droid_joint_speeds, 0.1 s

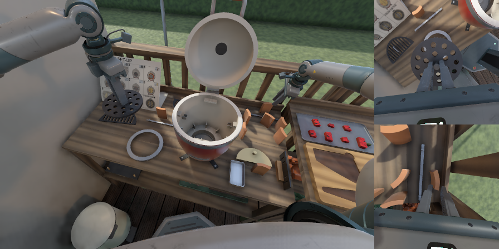R joints 83 61 -106 61 -81 55 -63, 684 -632 113, 24 2 -97, 86 -47 21, 24. L joints 92 35 -80 106 94 -101 20, 579 159 343, 0 1 -100, -78 -63 -1, 17. Torso joints 726. Base. Head -9 52. Camera 131 -14 724, 60 -10 -79, -16 -99 0

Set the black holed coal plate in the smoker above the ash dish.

[-0.01, 0.00, 0.00, 0.00, 0.00, -0.01, 0.00, 0.81, 0.27, -0.54, -0.21, -0.09, 0.20, 0.19, 0.47, 1.00, 0.008, 0.000, 0.000, 0.00, 0.00, 0.00]
